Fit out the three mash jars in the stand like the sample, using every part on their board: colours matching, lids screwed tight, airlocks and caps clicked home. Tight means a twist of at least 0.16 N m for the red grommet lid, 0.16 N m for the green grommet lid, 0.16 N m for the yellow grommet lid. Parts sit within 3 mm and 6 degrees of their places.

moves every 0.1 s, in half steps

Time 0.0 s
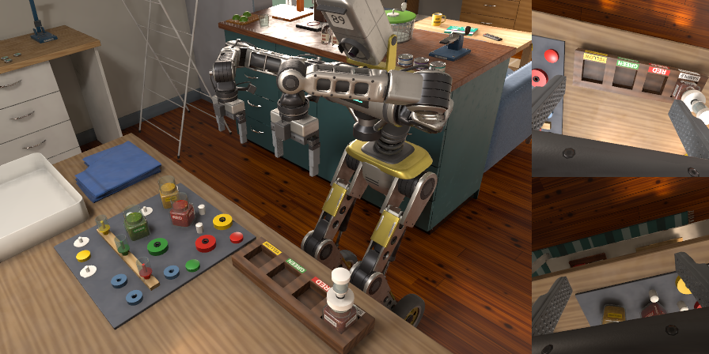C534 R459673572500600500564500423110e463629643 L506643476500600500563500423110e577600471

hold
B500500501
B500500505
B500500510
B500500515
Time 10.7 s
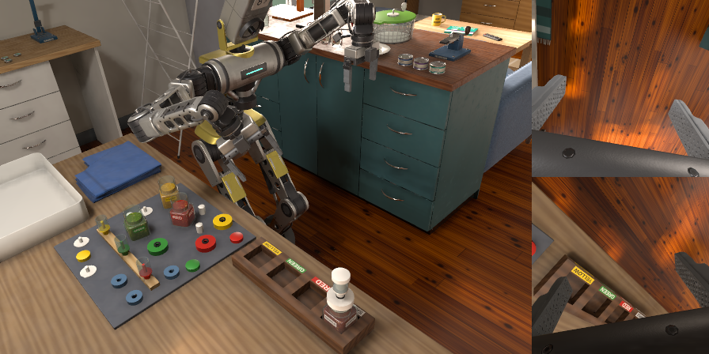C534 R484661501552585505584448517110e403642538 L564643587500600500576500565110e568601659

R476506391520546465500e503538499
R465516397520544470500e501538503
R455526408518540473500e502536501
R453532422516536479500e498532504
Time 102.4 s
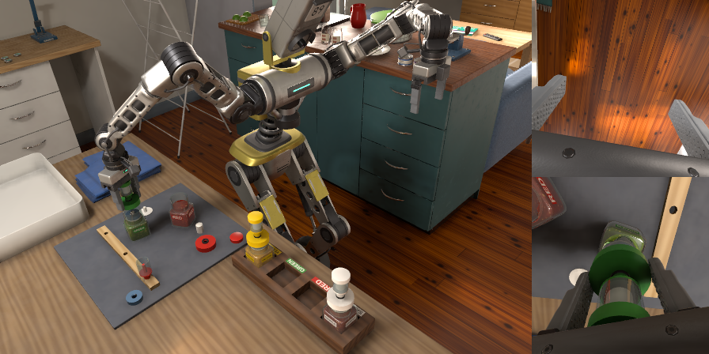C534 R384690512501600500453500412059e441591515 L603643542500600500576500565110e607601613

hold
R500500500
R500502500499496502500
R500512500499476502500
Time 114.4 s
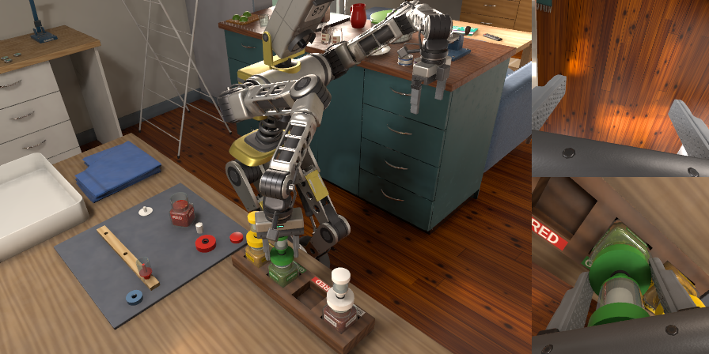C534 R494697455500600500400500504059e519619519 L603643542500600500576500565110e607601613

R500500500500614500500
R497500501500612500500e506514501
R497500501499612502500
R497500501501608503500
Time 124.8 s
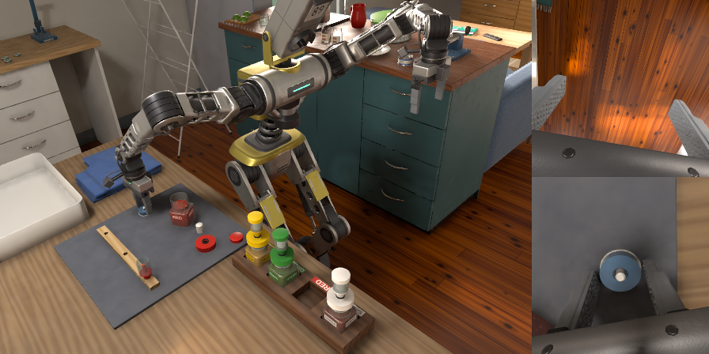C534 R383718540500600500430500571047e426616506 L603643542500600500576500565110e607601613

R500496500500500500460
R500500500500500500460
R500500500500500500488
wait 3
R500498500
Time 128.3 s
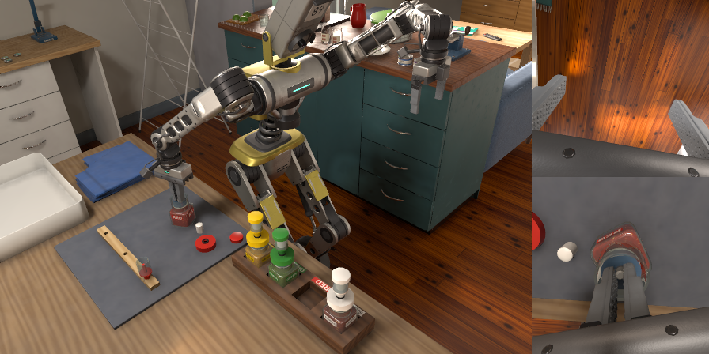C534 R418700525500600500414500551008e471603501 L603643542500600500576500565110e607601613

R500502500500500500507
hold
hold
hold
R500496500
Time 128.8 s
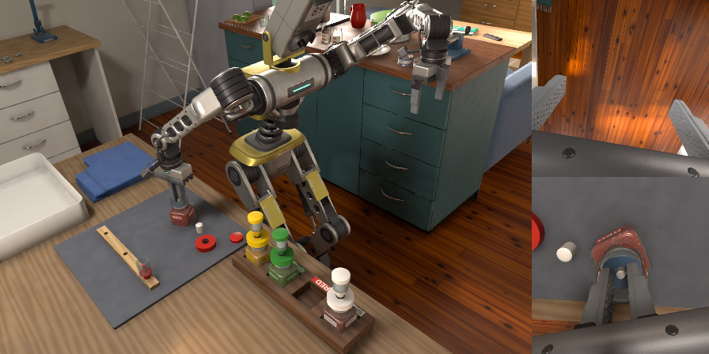C534 R418700525500600500414500551015e471603501 L603643542500600500576500565110e607601613

R500484500
R499472493500500500503
R493470471500498500500
R484476443500496500514
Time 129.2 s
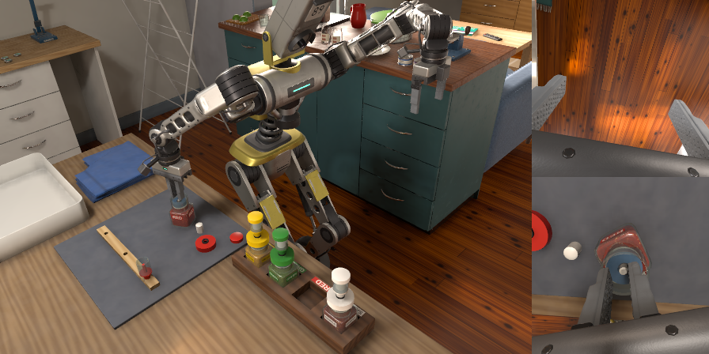C534 R417695522500600499414500551018e475602502 L603643542500600500576500565110e607601613

R477486413500490500500
R473494394500482500516
R470496386500476500500
R470498386500474500500
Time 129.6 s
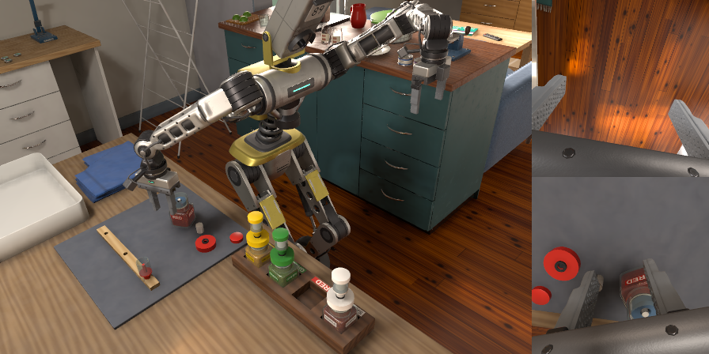C534 R411693500500600500408500540048e476606500 L603643542500600500576500565110e607601613

R470502384498472499500
R470506384498472499500
R471510389498472499500
R473514398499474502500
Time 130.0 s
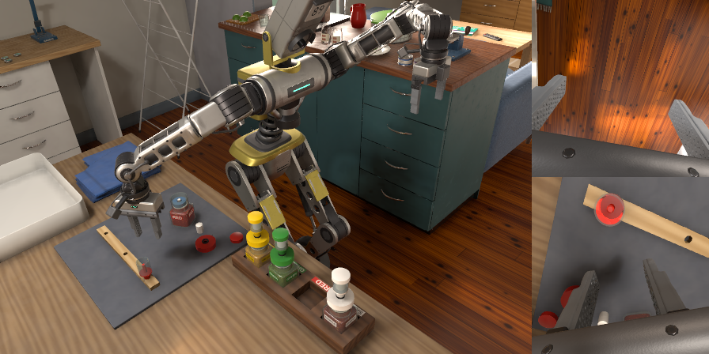C534 R405694475501600500402501520048e468612495 L603643542500600500576500565110e607601613

R480520426497480501500
R487522455498488499500
R494514480498494499500
R498506495
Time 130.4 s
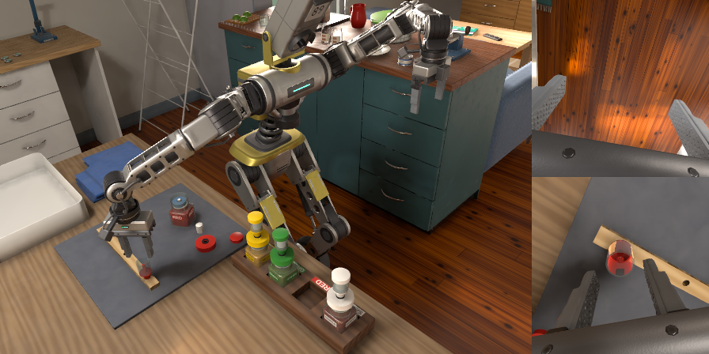C534 R402698464501600500400501509048e463618493 L603643542500600500576500565110e607601613

hold
hold
R500516500499500502500
R502530501
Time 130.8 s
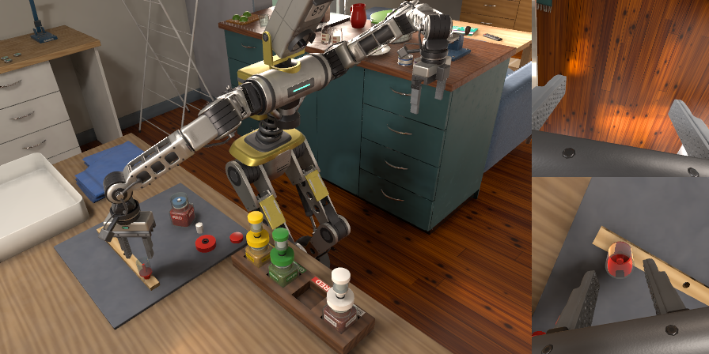C534 R402699464500600500400500509048e463618493 L603643542500600500576500565110e607601613

R501534503
R499530502
R500522500
R500514500500500500476
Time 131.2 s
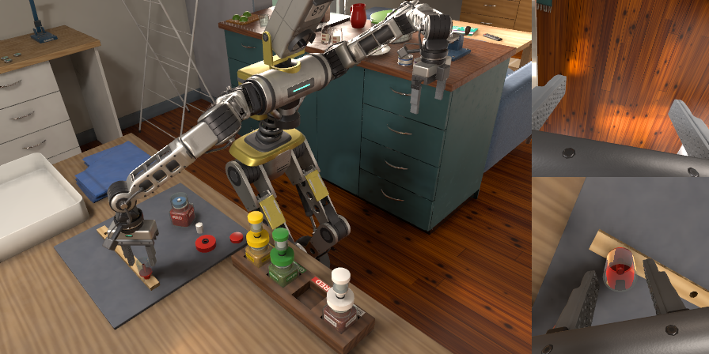C534 R402706464500600500400500509048e462621492 L603643542500600500576500565110e607601613

hold
hold
hold
R500498500
R502480501
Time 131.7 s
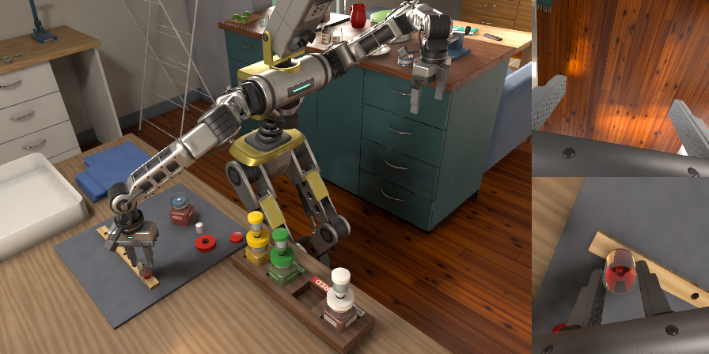C534 R402706464500600500400500509033e462621492 L603643542500600500576500565110e607601613

R509462509500498500500
R539458535500494500500
R570464559500490500500
R590476577502482501500
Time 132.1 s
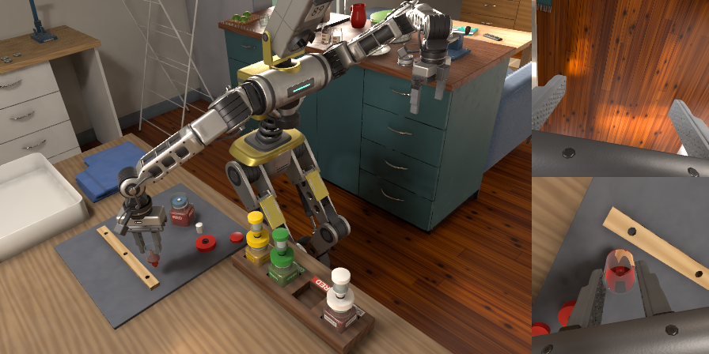C534 R408699469500600499400500506033e471613495 L603643542500600500576500565110e607601613

R600490586503476499500
R602500587503476499500
R596504584502476501500
R576508566502480501500
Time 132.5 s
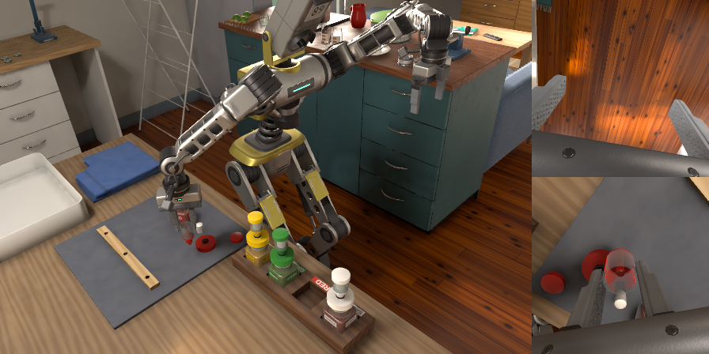C534 R432697489499600499401499487033e490602506 L603643542500600500576500565110e607601613

R550512544501486498500
R523510521
hold
R502500501
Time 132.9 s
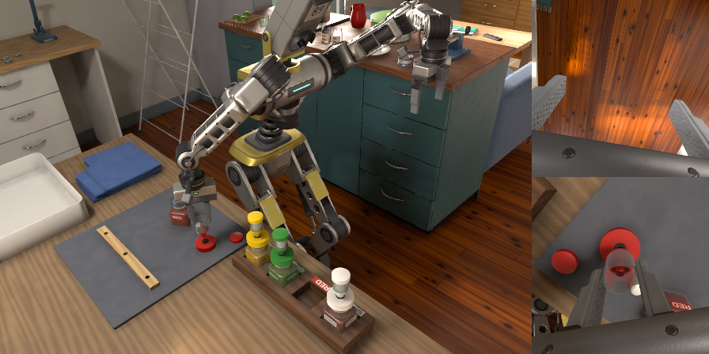C534 R438699495500600499402500481033e494600509 L603643542500600500576500565110e607601613

hold
R500502500
R500510500502500501500
R500518500
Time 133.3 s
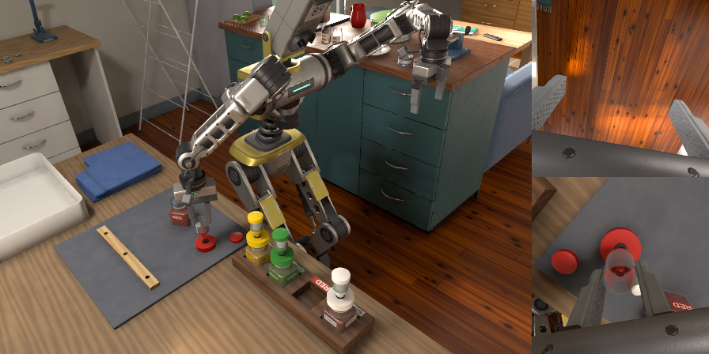C534 R438699495500600500402500481033e494601509 L603643542500600500576500565110e607601613

R500520500
R500518500
R500514500
R500510500
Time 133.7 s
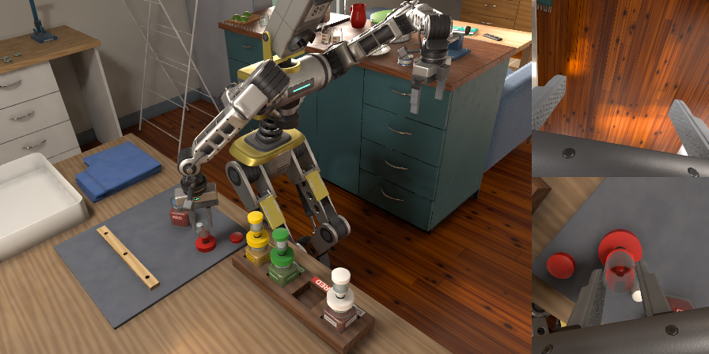C534 R438704495500600500402500481033e493603507 L603643542500600500576500565110e607601613

R500510500
R500514500
R500520500
R500526500
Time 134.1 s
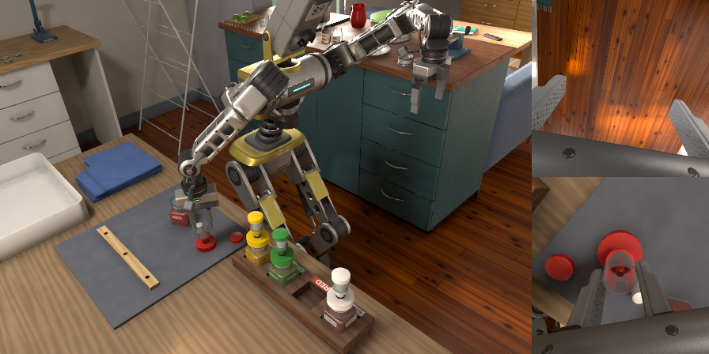C534 R438705495500600500402500481033e492603506 L603643542500600499576500565110e607601613

hold
hold
R500512500
R500506500
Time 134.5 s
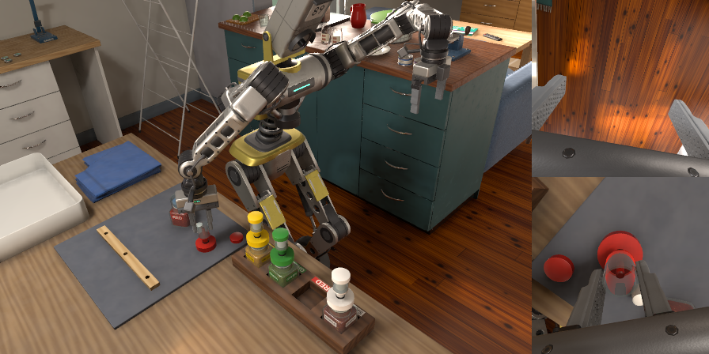C534 R438705495500600500402500481033e492603506 L603643542500600500576500565110e607601613

R500502500
R500500500500500500513
R500498500
hold
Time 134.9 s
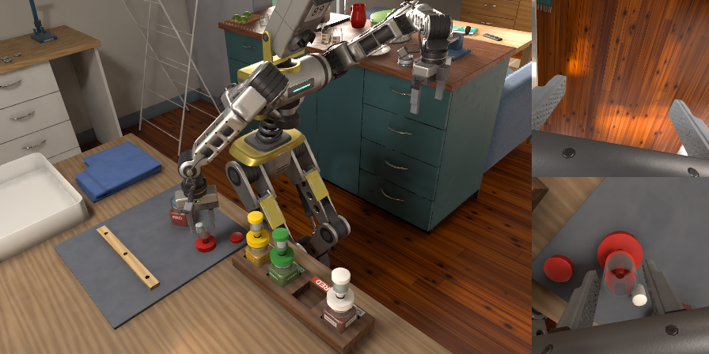C534 R438705495500600500402500481046e492603506 L603643542500600500576500565110e607601613

hold
R500498500
R500480500
R498462504500498500493
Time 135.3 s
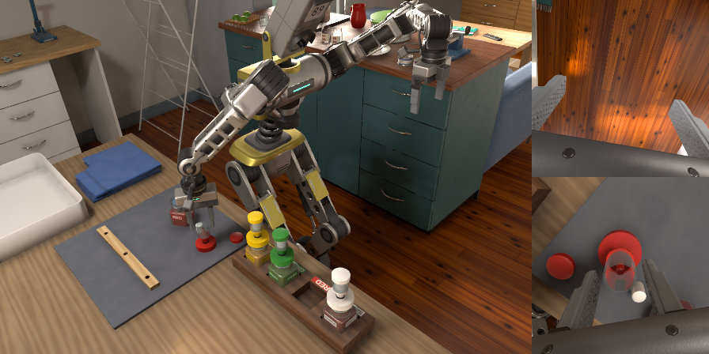C534 R438702495500600500402500481046e493602507 L603643542500600500576500565110e607601613

R489462530500490500500
R477476557500482500496
R470510568500470500500
R473540567502462501500
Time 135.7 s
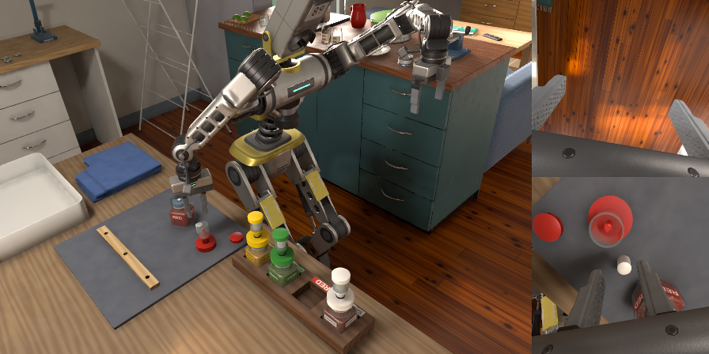C534 R433701507500600499407500464035e488596510 L603643542500600500576500565110e607601613

R483552543502466501500
R492548518502474501500
R498530505
R500510500500496500500
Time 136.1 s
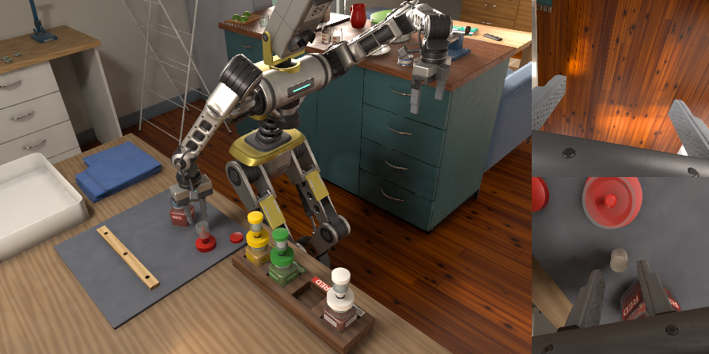C534 R432709511500600500413500451035e477598505 L603643542500600500576500565110e607601613

hold
hold
R502510501
R504522502
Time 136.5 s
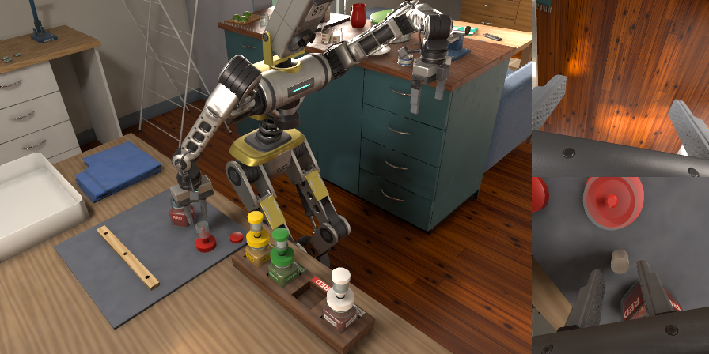C534 R432710511500600500413500450035e476598505 L603643542500600500576500565110e607601613

R502526501
R500522500
R500516500
R498510499500500500479
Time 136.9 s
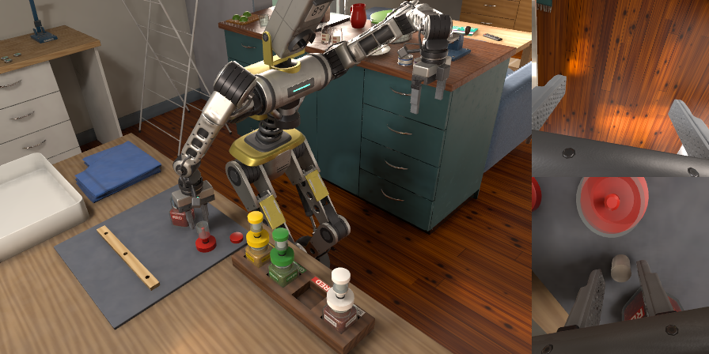C534 R432715512500600500413500450034e473600502 L603643542500600500576500565110e607601613

hold
hold
hold
R500496500500500500494
R500476500
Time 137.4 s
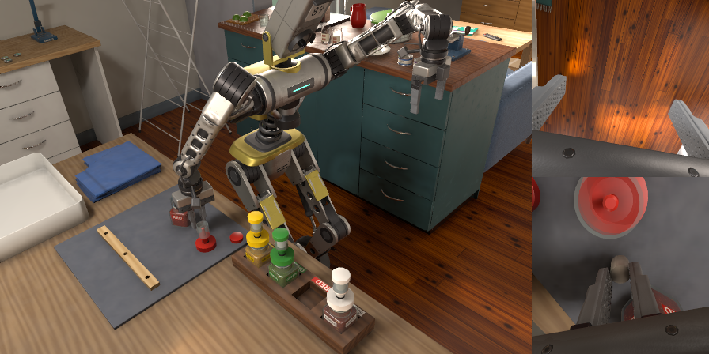C534 R432715512500600500413500450020e473601502 L603643542500600500576500565110e607601613

R501448498498496499500
R504412491498484499500
R509390480500472500500
R519408456502466501500
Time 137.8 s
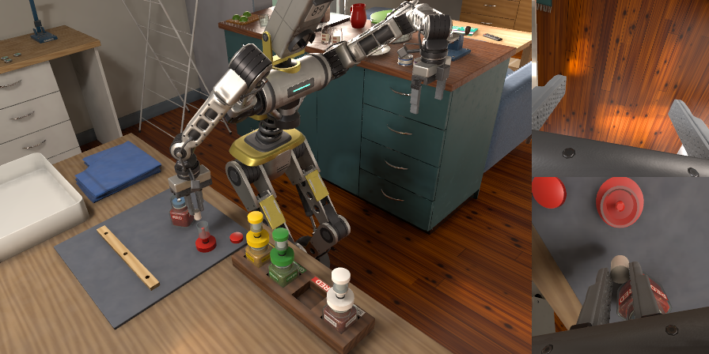C534 R433697509500600499420499440020e485592512 L603643542500600500576500565110e607601613

R527442435502466501500
R525480434503472499500
R519506447501480498500
R510512472498490499500
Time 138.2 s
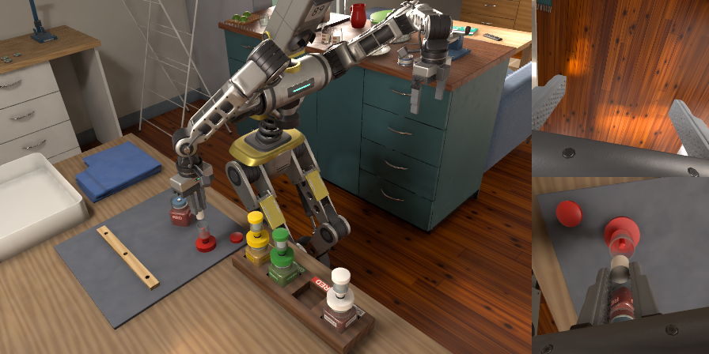C534 R438691497500600501434501425020e493593515 L603643542500600500576500565110e607601613

R504504491
hold
hold
R498518499
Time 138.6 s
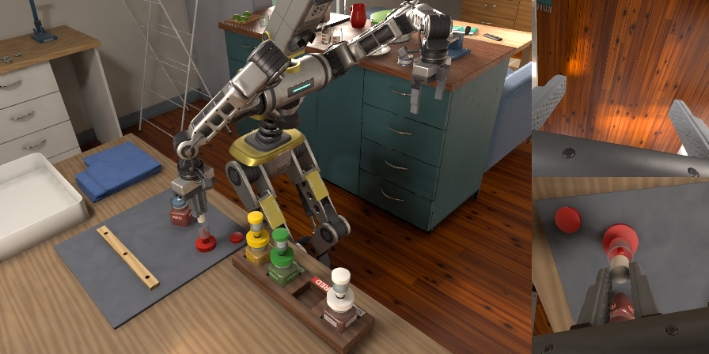C534 R438691495500600500435500424020e493593515 L603643542500600500576500565110e607601613

R498534499
R498538499
R500532500
R502524501
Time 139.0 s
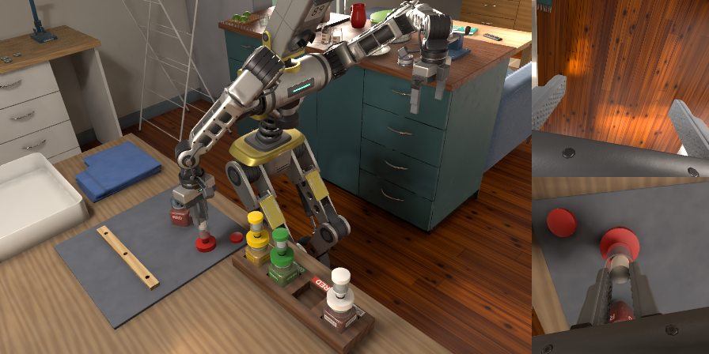C534 R438698495500600500435500424020e490596511 L603643542500600500576500565110e607601613

R500516500
R499516502
R500518500
R500520500
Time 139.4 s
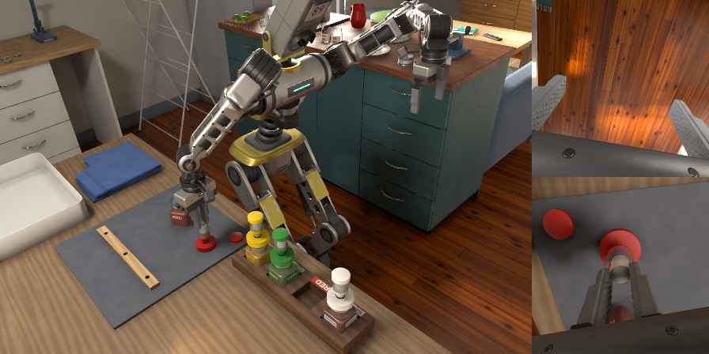C534 R438701495500600500435500424020e489597510 L603643542500600500576500565110e607601613

R500526500
R500528500
hold
R500520500
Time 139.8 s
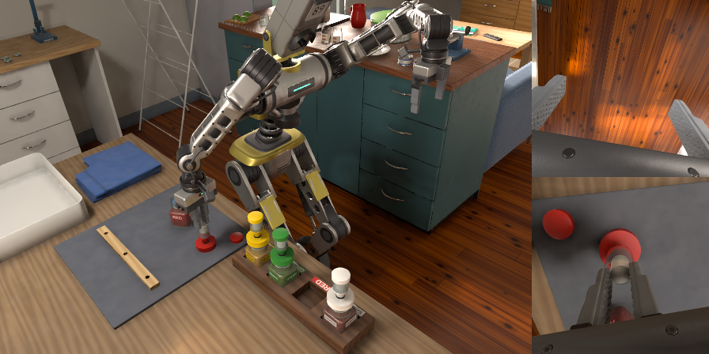C534 R438701495500600499435500424020e488597509 L603643543500600499576500565110e607601613

R500512500
R500506500
R500502500
R500500500
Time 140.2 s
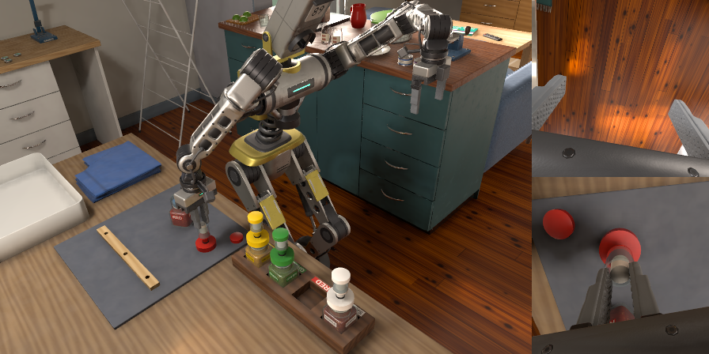C534 R438701495500600500435500424020e489597510 L603643542500600500576500565110e607601613

hold
hold
R500500500500500500510
R500500500500500500508
hold
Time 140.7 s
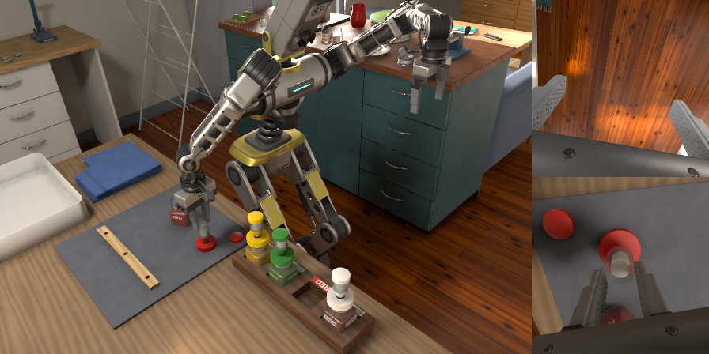C534 R438701495500600500435500424029e489597510 L603643542500600500576500565110e607601613

hold
R500498500
R502486501
R510476502500498500511
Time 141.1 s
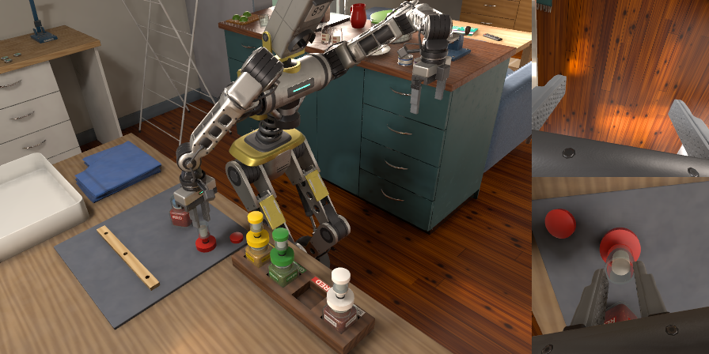C534 R438700495500600500435500424028e490596511 L603643542500600500576500565110e607601613

R536476507500492500500
R565484516500484500526
R581502519500474500500
R580526518500464500500
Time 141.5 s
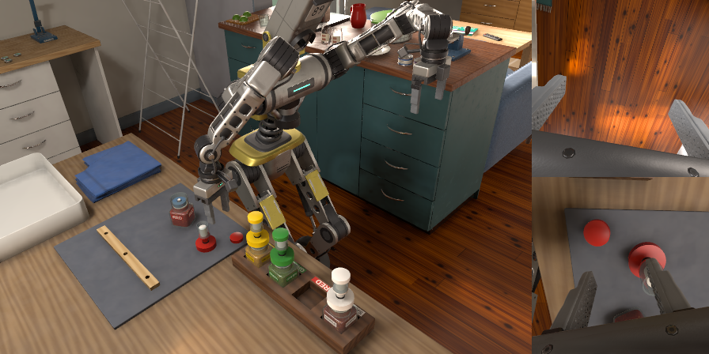C534 R453698499500600499447499415054e500593520 L603643542500600500576500565110e607601613

R562556514502460501500
R540576509500462500500
R518568504501472498500
R505546502501482498500
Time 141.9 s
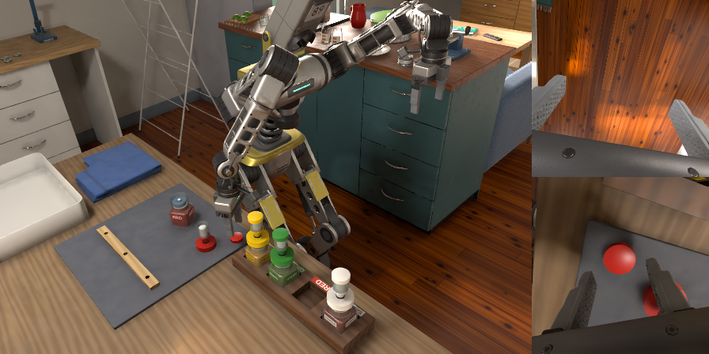C534 R460710500500600500468500405054e500597516 L603643542500600500576500565110e607601613

R502522501500490500500
hold
hold
hold
R500514500
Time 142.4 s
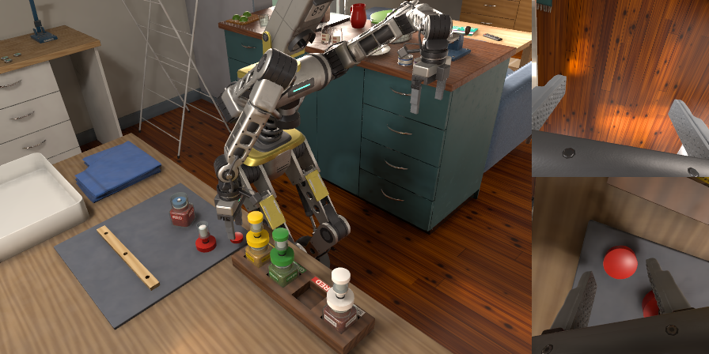C534 R461713500500600500472500404054e498598514 L603643542500600500576500565110e607601613

R500528500
R498530499
R498524499
R500518500
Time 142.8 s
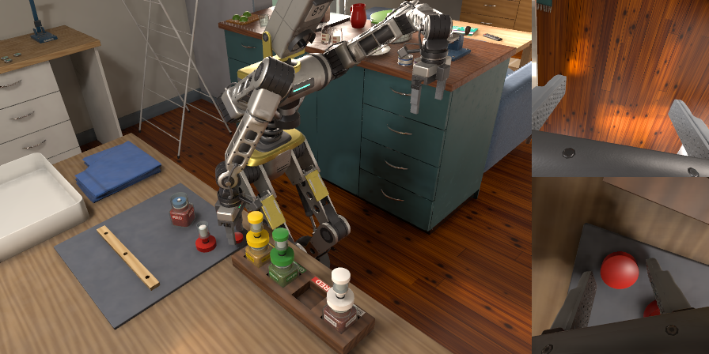C534 R460719500500600500472500404054e496602510 L603643542500600500576500565110e607601613

R500512500499500497476
hold
R500500500500500500500
hold
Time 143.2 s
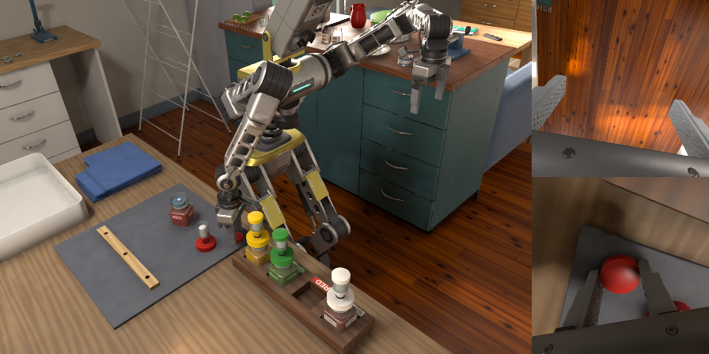C534 R460720500501600500472500404038e496603508 L603643542500600500576500565110e607601613

R502498501
R500482500
R500458500500502500500
R496424498500510500500
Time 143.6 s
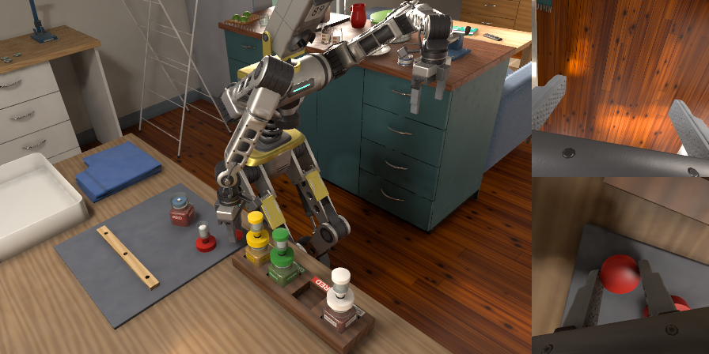C534 R460716500500600500472500404038e497600512 L603643542500600500576500565110e607601613

R488400497500518500500
R472398494500524500500
R452414490502528501500
R429448484502528501500
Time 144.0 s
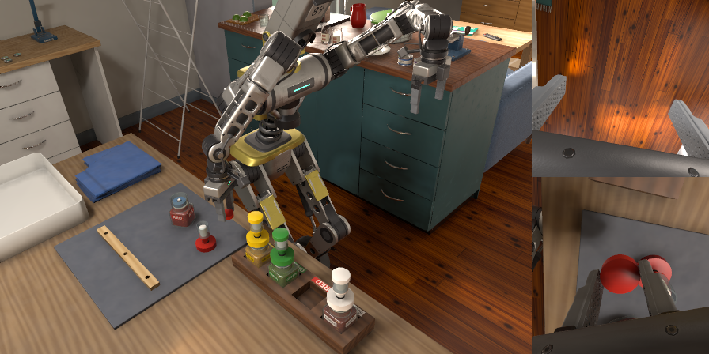C534 R455695499500600499456500410038e501591524 L603643542500600500576500565110e607601613

R412480481500528500500
R424502484500522500500
R450512489500514500500
R476510494499508502500
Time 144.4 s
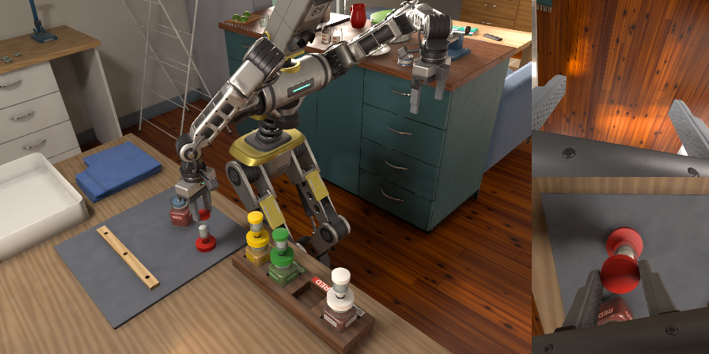C534 R439694496501600500442500418038e490592515 L603643542500600500576500565110e607601613

hold
hold
hold
R500510500502500501500
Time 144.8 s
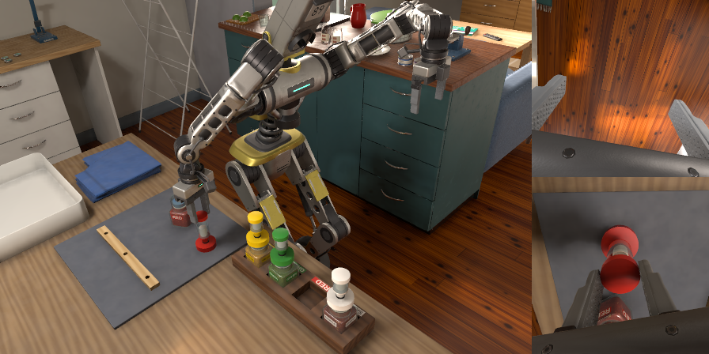C534 R438694495500600499441500419038e490592514 L603643542500600500576500565110e607601613

R499520502
R499524502
R500522500
R500518500
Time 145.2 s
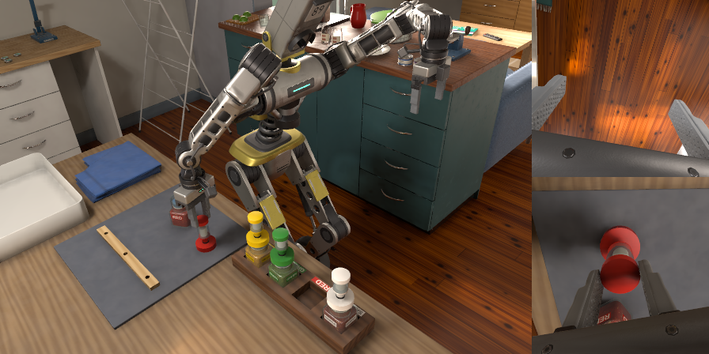C534 R438698496500600500441500419038e488594512 L603643542500600500576500565110e607601613

R500516500
R500514500
R500512500
R500512500
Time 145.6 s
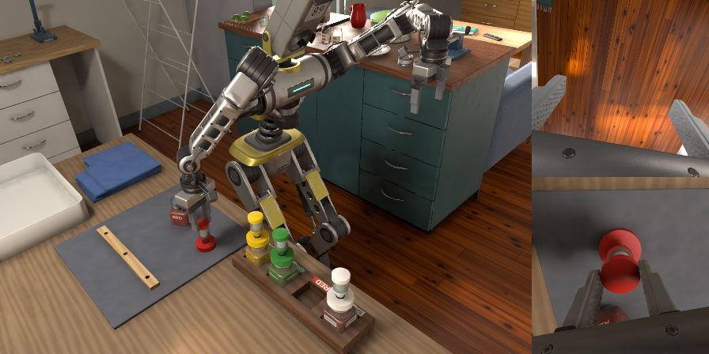C534 R438702495500600500441500419038e487595510 L603643542500600500576500565110e607601613

R500514500
R500518500
R500522500
hold
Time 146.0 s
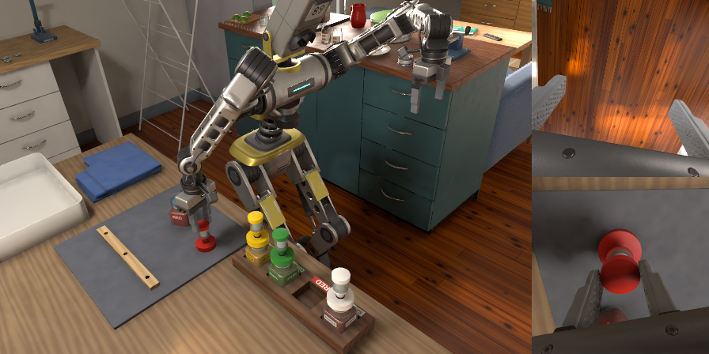C534 R438703495500600500441499419039e486596509 L603643543500600499576500565110e607601613

hold
R500510500
R500504500
R500500500
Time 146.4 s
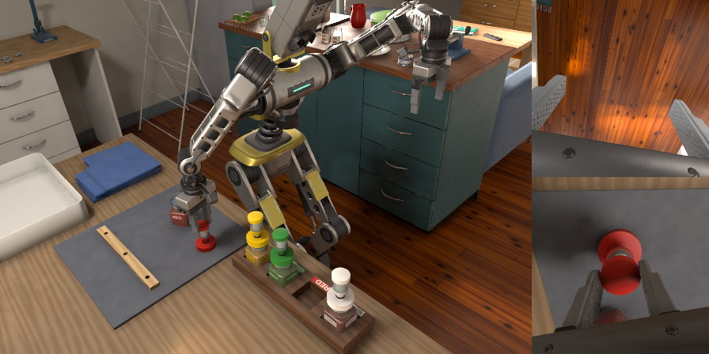C534 R438703495500600500441500419038e486596509 L603643542500600500576500565110e607601613

R500498500500500500535
hold
hold
hold
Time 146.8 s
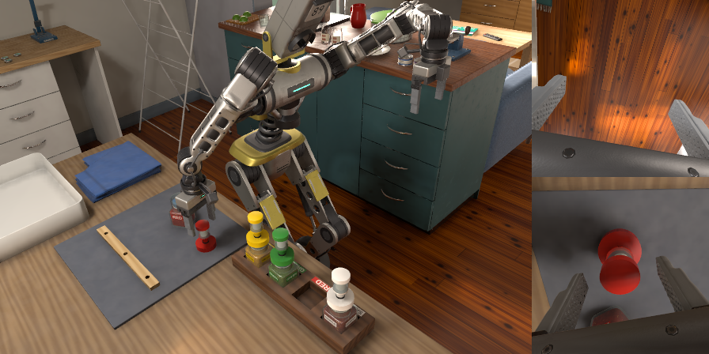C534 R438703495500600500441500419073e486595510 L603643542500600500576500565110e607601613

R500504500
R500522500
R500542500
R500554500
